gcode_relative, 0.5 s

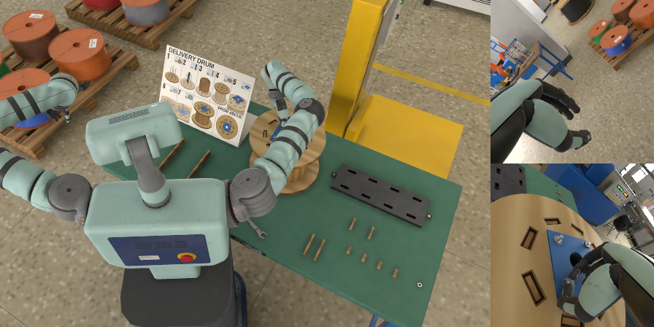R 467 -362 195, 0 0 -100, -97 -23 0, 2, tips 15 29 90, 15 50 92, 6 37 54. L 398 376 348, 0 0 -100, -41 -91 0, 27, tips 13 -20 104, 18 -59 105, 3 -59 105. Base. Camera -466 -208 1289, 57 -1 -82, -3 -100 -1

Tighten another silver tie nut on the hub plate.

T1 G91 G1 X1.3 Y0.9 Z-0.8 A-0.1 B-0.2 C-59.0 S0.0
T1 M100 (thumb) 0.6 1.6 0.1
T1 M100 (index) 0.7 -1.1 -0.6
T1 M100 (middle) 0.0 1.0 -0.7
T2 G91 G1 X-0.4 Y-0.2 Z0.2 A0.0 B0.0 C0.0 S26.6
